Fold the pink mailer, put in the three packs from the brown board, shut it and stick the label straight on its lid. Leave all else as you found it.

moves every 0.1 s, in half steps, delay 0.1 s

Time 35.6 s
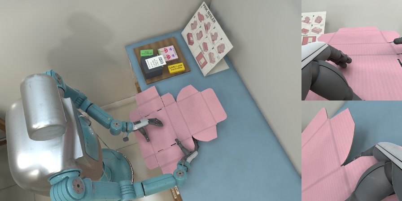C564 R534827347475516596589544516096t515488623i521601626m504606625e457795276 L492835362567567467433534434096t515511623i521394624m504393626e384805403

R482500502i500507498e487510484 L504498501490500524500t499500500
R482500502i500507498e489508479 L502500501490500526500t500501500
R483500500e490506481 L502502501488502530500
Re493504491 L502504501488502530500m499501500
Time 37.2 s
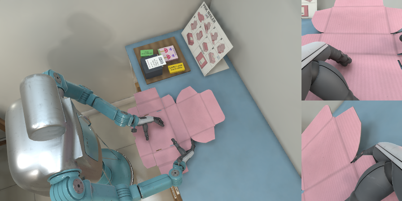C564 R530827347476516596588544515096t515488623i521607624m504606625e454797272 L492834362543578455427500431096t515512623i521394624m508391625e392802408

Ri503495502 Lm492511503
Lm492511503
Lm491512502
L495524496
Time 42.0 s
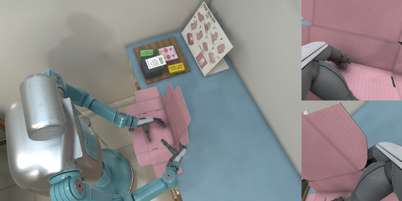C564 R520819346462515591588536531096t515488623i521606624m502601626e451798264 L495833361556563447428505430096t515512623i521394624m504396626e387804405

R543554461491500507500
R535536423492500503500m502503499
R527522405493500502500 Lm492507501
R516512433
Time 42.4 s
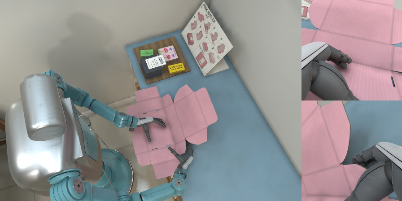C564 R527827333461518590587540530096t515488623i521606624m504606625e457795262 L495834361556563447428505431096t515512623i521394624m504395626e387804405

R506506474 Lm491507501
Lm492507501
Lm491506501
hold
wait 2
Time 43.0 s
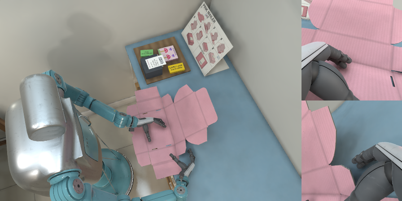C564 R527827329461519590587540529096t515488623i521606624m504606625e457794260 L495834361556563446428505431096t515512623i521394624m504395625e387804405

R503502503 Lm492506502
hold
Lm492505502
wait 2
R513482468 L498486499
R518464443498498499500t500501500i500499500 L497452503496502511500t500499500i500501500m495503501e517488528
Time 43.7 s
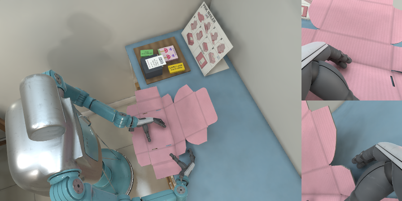C564 R527827329461519590587540529096t515488623i521606624m504606625e457794259 L495833360556563446428504431096t515512623i521394624m504394626e387804405

R495464453490490487500 L492450525504508506500m499502500e509480553
R462476483482484476500t500502500i500499500m500498500 L482470551513514501500t500498501m506498499e495472573
R443488497474482468500t500501500m500499500 L469490578521518502500t500499500m505498499e480462593
R441494496470484462500i500499501m500498501 L463496595525522501500i500501501m504499499e473448606
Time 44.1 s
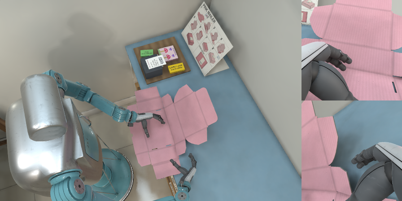C564 R524821321457533584589533532096t515489623i521605624m504605625e453793249 L492825368550568447424506436096t515511623i521395624m501397626e386798420

R441500492467486459500 L460498600527522502500e469436606
R442500490467490459500t500501501i500498501m500498500 L460496600528522505500t500499501i500502501m501501500
R444500489467494459500 L458496600528520507500m500501500
R448502486469496460500t500502501m500498500 L458494600525518508500t500498501i500502501m500502500
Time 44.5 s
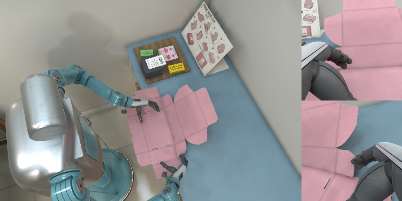C564 R512822319465564568593514534096t515490623i521604625m504603625e443793238 L483825390540580455414516451096t515510623i521396625m504397626e379784440

R449502482469498460500i500499500 L458494600525514508500
R450502480467500459500t500502500i500498500m500498500 L458494600524512510500t500498500
R449502476467504459500t500504501i500499500 L457492597523510511500t500496501
R455506473468506462500t500501500 L461498588520508510500t500491502i500504501m500502500
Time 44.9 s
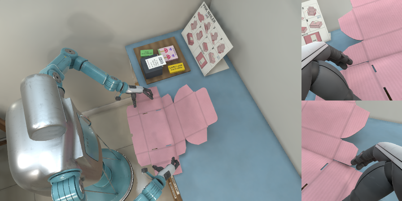C564 R502823314489586550594493534094t515492624i521601625m504602625e430793231 L473824412531589467409518463094t516507624i521398626m504398625e372767453

R471528480478506474500 L476526555513506505500t500501500i500501500m500501500
R490552492489502489500 L494552521e504510495
R503558499 L506556502i500498499
R506546500498500499500 L508540501
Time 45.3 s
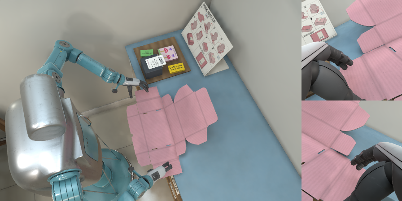C564 R497830310504592538593483532093t515493624i521602625m504601625e422795232 L469831421527592473407518468092t515507625i521400626m504399625e371765453

R503526499 L503522499
R500508500 L500508500
hold
hold
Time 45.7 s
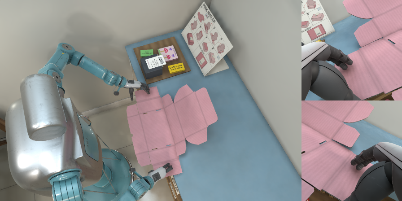C564 R498835310504593537593482532094t515493624i521602625m504601625e422796233 L470835422527593473407518468093t515508624i521399625m504399625e372767452

hold
hold
hold
R498498499
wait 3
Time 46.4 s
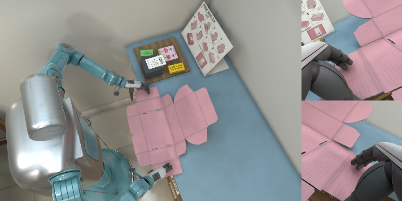C564 R498835310504593537593483532094t515493624i521602625m504601625e421796233 L470835422527593473407518468094t515508624i521399625m504399625e372767452

R516500502 L507500503
R532500506 L514500503
R538502508 L518500503
R534500507 L516500502
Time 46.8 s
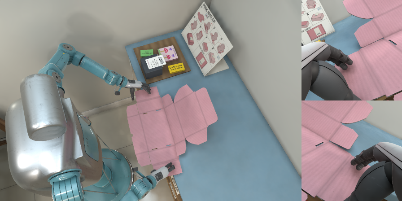C564 R503835311504593537593483532094t515493624i521602625m504601625e426796234 L472835422527593473407518468094t515508624i521399625m504399625e374768452

R533500504 L514498501
R532500502 L513500499
R532500502 L512500496
R531500504 L512500496
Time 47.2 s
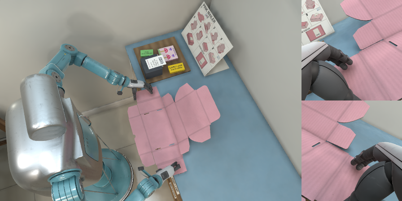C564 R510835312504593538593483532094t515492624i521602625m504601625e432796236 L475835422527593473407518468094t515508624i521399625m504399625e376769452

R529500503 L512500496
R525498501 L511500494
R515498500
L503500499
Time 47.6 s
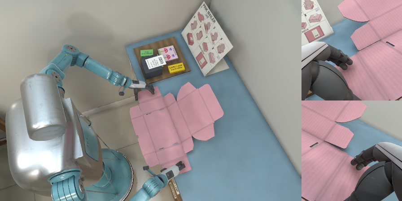C564 R515835312504593537593483532094t515492624i521602625m504601625e436796238 L477835421527593473407518468094t515508624i521399625m504399625e378770451

R500500500
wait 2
R506500502 L504500501
R509500504 L507500503
L508500501
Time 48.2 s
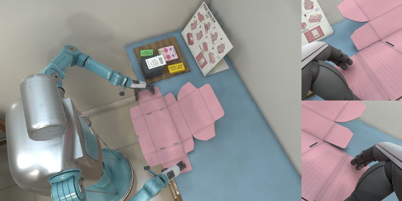C564 R516835313504593538593483532094t515492624i521602625m504601625e437796238 L478835421527593473407518468094t515508624i521399625m504399625e378770451

R500496500 L503494499
R491472496 L493472497
R485446494502500501500m500501500 L485448494m500499500
R491438494505502504500 L491444486497496501500
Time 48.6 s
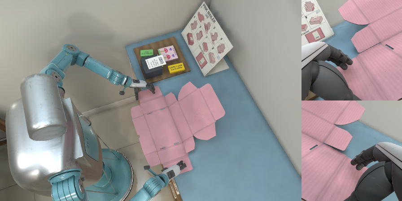C564 R515829312504592538593482532094t515492624i521602625m504601625e437795237 L477829421527592473407518468094t515508624i521399625m504399625e377767453

R505444498509502510500t500498500i500501500m500502500 L502454473493494502500t500501500i500498500m500498500
R520458497520504521500 L518468443489488500500m500498500
R530472495531506530500i500502500m500502500 L530480413483482500500t500502500i500498500m500497500e538552468
R537480493535508536500t500499500 L533492395478478500500t500502500i500499500e549568453
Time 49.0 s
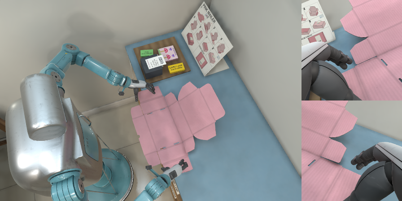C564 R517819312493586551596491527096t515491624i521603625m504603625e442792235 L480822409529590468410514459096t515509624i521397625m504397625e381771450

R539486494537510536500t500498500i500501500m500502500 L534496391478476500500t500502499i500498499m500498499e553574437
R541492495539510537500i500502499 L534500391479474498500m500499500e552578424
R543498495539508537500i500503499m500502500 L532506392479474498500t500502499m500498500e549574414
R551504501537508536500t500499500 L531514394479474498500e546568406
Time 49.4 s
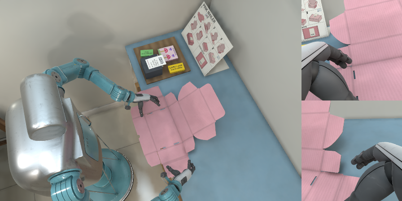C564 R525816312476564573597511522096t515489623i521604625m504605625e449791238 L487821385536584460420507441096t515511623i521395624m504394625e392787435

R560510511537510536500i499500500m499500500 L531520400478476500500e538558403
R566514524539510537500t500499500i499500500m500501500 L525528420483482500500e527542420
R568516535537510536500i500501500 L518534445488490502500
R560518543531508531500 L507538471
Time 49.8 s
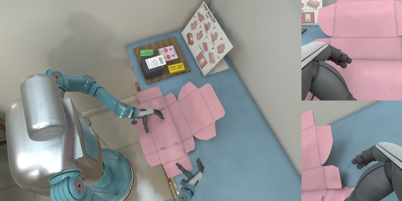C564 R539818317468533589592531522096t515488623i521606624m504606625e461789253 L493827368542579455428498430096t515512623i521395624m504394625e398797418

R553520547525508525500 L501538487497500503500
R533520552517506517500 L496534494
R506520556507504509500 L494528498497500501500
R493518545 L494524500
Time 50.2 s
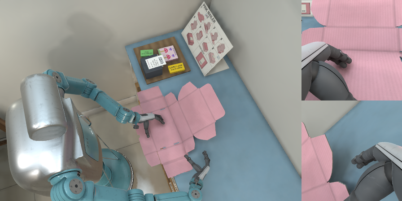C564 R545820328467515593588540524096t515488623i521605625m504606625e471783268 L493833366541579454429497430096t515512623i521395624m506393625e397798415

R496512522 L494528498
L496528499m497502501
hold
R503502499 Lm496503502
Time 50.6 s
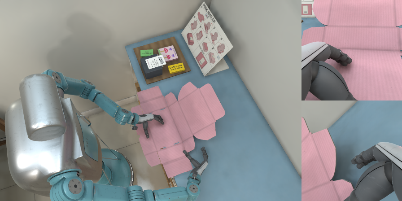C564 R544822331468516593588541523096t515488623i521605625m504606625e471784269 L492834366544578455429500430096t515512623i521395624m509392624e396799414

Lm495503502
Lm494504503
Lm493504503
hold
R504504500 L501522498m492505503
hold
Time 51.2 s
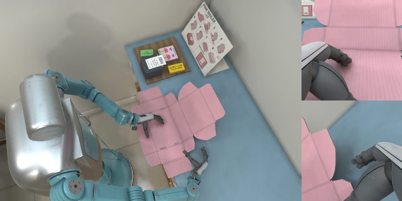C564 R545822331468516593588541523096t515488623i521605625m504606625e471784269 L492834366544578456429500429096t515512623i521395624m508392625e396799414

Lm491505502
R504502501 Lm491505502
Lm490505502
Lm490505502
hold
Lm490506502
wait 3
L496528500
hold
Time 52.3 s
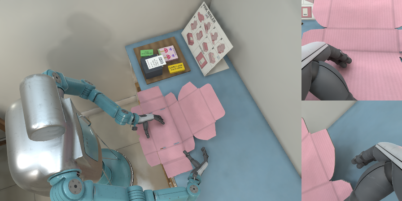C564 R545822331468516593588541523096t515488623i521605625m504606625e471784269 L493833366545578456429501430096t515512623i521395624m504393625e396799414

Lm491507502
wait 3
R490504537
R477506575
R471506594
R474502588 Lm491508502
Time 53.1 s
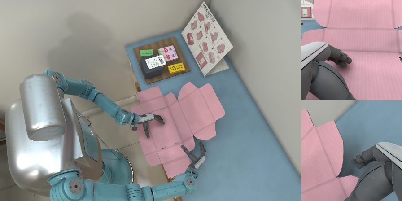C564 R541822343468516593588541523096t515488623i521605625m504606625e467787274 L493833366545578456428501430096t515512623i521395624m504393625e396799414

R473498569
R476490544500498500500
R476464516501492496500
R474438494502488494500
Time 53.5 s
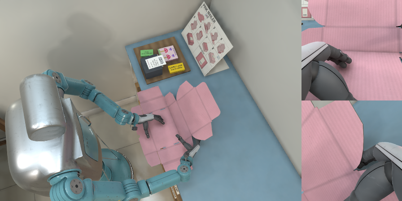C564 R535819353466516593588540525096t515488623i521605624m504606625e463791276 L493833366545578456428501430096t515512623i521395624m504393625e396799414

R458428481503490493500
R440434476504492491500
R423456472504494489500
R414478468505498487500i500502499
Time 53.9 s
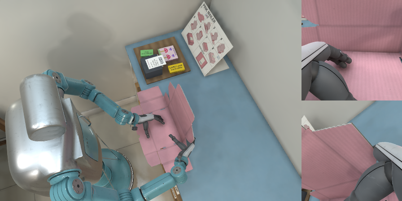C564 R522806348462517591589533531096t515488623i521605625m504606625e454796264 L493833366545578456428501430096t515512623i521395624m504394625e396799414

R414510468507500481500
R424532470509498478500 Lm492508502
R441540475506498479500m499498500
R455540478503498482500i501505498
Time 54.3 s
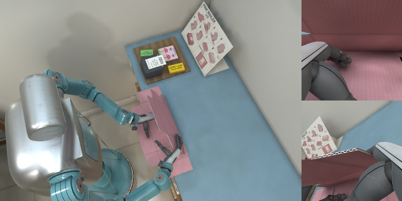C564 R506809342465518592593518532096t515488623i521603625m507609625e437802255 L493833366545578456428502430096t515512623i521395624m504394625e396799414

R470538484498498482500i500504499m497496501
R480532490497498486500i500503499
R491520494498500493500m498496501 Lm492507502
R504506501499500502500m498497500
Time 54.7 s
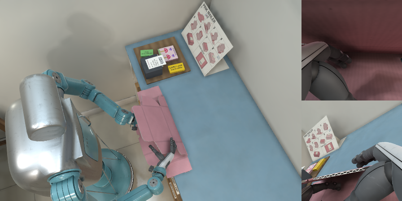C564 R501816339466522591594508533096t515488623i521606624m505606626e430804254 L493833366545578456429501430096t515512623i521395624m504394625e396799414

R539480515500500517500
R573462529498502532500m498499500
R592478539495502535500
R596510540492502531500
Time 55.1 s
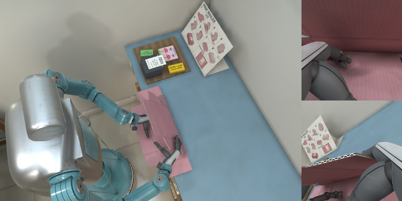C564 R513810344463517591591525532096t515488623i521606624m503605625e444800259 L493833366545578456429501430096t515512623i521395624m504394625e396799414

R585546536493500523500m499500500
R570570523494500515500m501501500 Lm492506501
R555570498494500509500
R546556466491500505500
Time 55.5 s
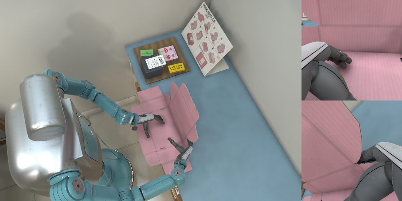C564 R528821348460516591587537532096t515488623i521606624m503605626e460793271 L493833366545578456429501430096t515512623i521395624m504394625e396799414

R532546424491500505500m501501500 Lm492506502
R526526403495500502500
R515512430
R508504475
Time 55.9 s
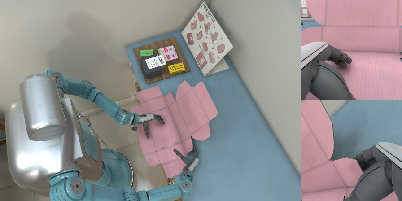C564 R533827332460519590586540531096t515488623i521606624m504606626e464790266 L493833366544578456429501430096t515512623i521395624m504394625e396799414

Lm493506502
hold
R502502501499500502500
hold
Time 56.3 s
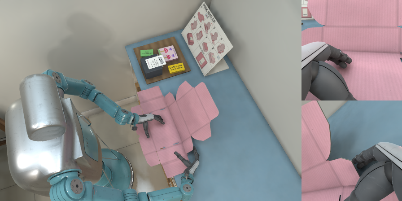C564 R533827332459519589586540531096t515488623i521606624m504606626e464790266 L493833366545578456429501430096t515512623i521395624m504394625e396799414

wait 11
Lm493505502
hold
hold
hold
R478498489500502500500
R454490480
R439478487500502500500
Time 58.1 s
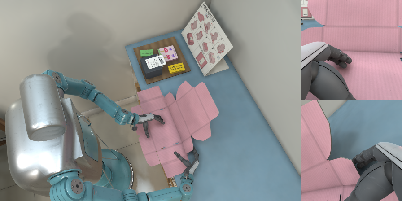C564 R530827331460519590586541530096t515488623i521606624m504606626e458794261 L493833366545578456429501430096t515512623i521395624m504394625e396799414

R438466504 Lm493505502
R440464526i500499500
R444470543e462512481
R458482558
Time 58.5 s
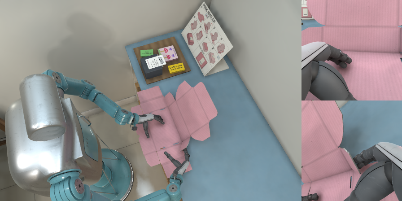C564 R517820333461520590587540529096t515488623i521607623m504606626e447798254 L493833366545578456429501430096t515512623i521395624m504394625e396799414

R473496569i501498501
R490508574i501498501 Lm493505502
R504516571i500499501
R515522555i499500500
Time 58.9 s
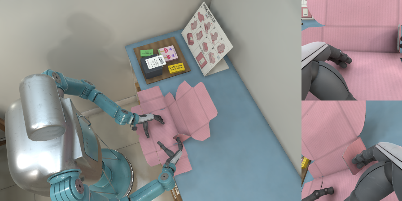C564 R512819347461519590587540529096t515488623i522605624m504607625e447800261 L493833366545578456429501430096t515512623i521395624m504394625e396799414

R516520534i500501500 L497528501490502513500
R501500492 L496524505486510518500
R488480450 L496518511484518524500
R496482423 L496516511480520529500
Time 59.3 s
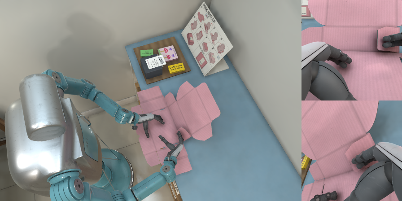C564 R512820350461519590587540529096t515488623i521606624m504606626e447800261 L493832366540578452426497433096t515512623i521395624m504394625e397797418

R505492418i500499500m499500499 L497514512479520531500
R480512425 L497514512479522531500e532462545
R443526437t500502501i500498501m500498500 L498512510479520532500m493503501
R423530456 L498510510480520535500m493501501
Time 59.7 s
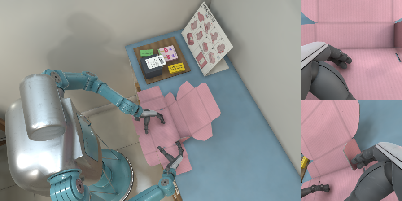C564 R508820333461519590587540529096t515488623i521605624m504606625e439800249 L493830369521577440419480446096t515512623i521395624m504397626e403789427

R416526473503502497500i500497501m500496500 L499510508482520536500m493500501
R408522487513508490500t500503501i500495501m500499500 L501510509482520536500m493500501
R400516497520516482500t500511503i499490502m500496501 L499510508483520538500m493498501
R397514500525520480500t500505501i500497500m500496500 L500508506485520539500
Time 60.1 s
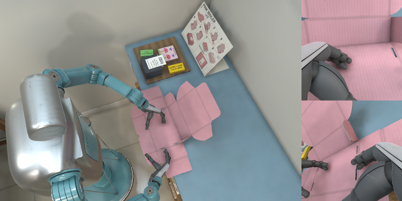C564 R489825328466516593590534527096t515491624i521600626m504603625e416802244 L494827371499572430418459460096t515512623i521395624m503398626e411782430

R399516501526522478500t500511502i500494501m500495500e360494533 L500508506485518537500m494496500
R403522505517516483500t500497499i500502499m500499500e391484521 L502510507485518537500m494496500
R409532512510508491500t500500499i500498499m500496500e426480507 L502510505488518536500m494495500
R424548524e461488506 L499512502492514527500
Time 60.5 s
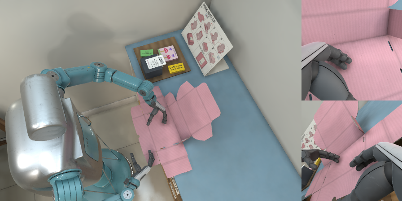C564 R468828329480506598597518518084t516498626i521596626m504599625e392799248 L496825373475563426424440475096t515512623i521395624m503397626e421777427

R443560536t500501499i500497500m500495500e488500515 L492514499496506516500m494493499
R470564542t499503499e515514521 Lm495492499
R495560539t500509501i500493501m500497500e529520531
R506536524t500519501i500487501m500494500e521514523 Lm496492499
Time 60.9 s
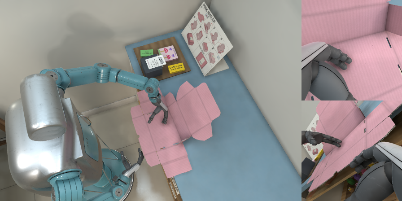C564 R459840336481505598597517518079t515499624i521593626m504594625e393801253 L496824374469560426427435479096t515512623i521395624m503397626e423776426

R504512510t500499500i500501500m500499500e508504507 Lm496491499
R501502503m500502500 Lm496490499
Rt500490499i500508499 Lm496489499
Lm496489499
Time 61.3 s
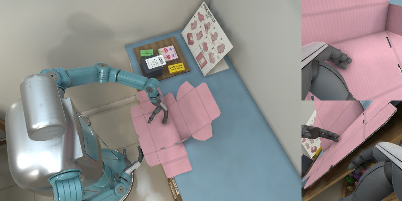C564 R459844338480505598597517518074t515503625i521592626m504592625e394802254 L496825374469560426427435479096t515512623i521395624m503397626e423776426

hold
Lm496488498
Lm496487498
hold
Lm496486498
hold
Lm496485497
hold
Lm495485497
Lm495484497
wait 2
R520488510 Lm495483496
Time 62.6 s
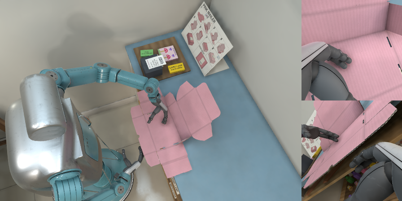C564 R459844338480505598597517518078t515501625i521593626m504593625e394802254 L496824374468560426427435478096t515512623i521395624m504396626e423776426

R535472520
R528448515 Lm495482496
R515428506
R520422508
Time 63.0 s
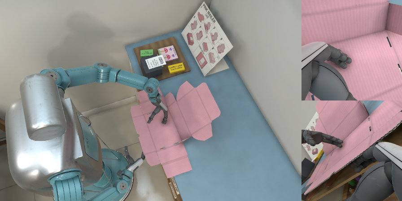C564 R464834341480505598597518518078t515501625i520593625m504593625e398801249 L496824374468560426427435478096t515512623i521395624m504396625e423776426

R536428512e563490445 Lm495481496
R554442517i502500500
R563458521i503501500
R566476524 Lm495482495
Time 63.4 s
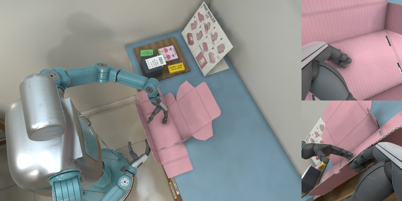C564 R473821344480505598597518518077t515501625i520592626m504593625e414800240 L496824373469560426427435478096t515512623i521395624m505393626e423776426

R564492523i502502500
R555502519i500501500
R542508514i499500500
R525508508m501504500 Lm493485496
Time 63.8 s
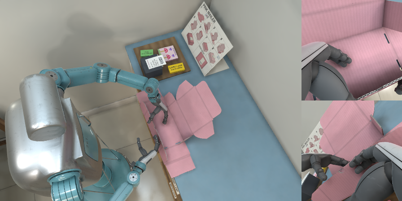C564 R484820348481504598597518518077t515500625i522594626m504591626e424801243 L496824373469560426427435479096t515512623i521395624m505392625e423776426

R506506500
R468502488m501505499 Lm493486496
R434502476
R419518470m500504499 Lm492486497
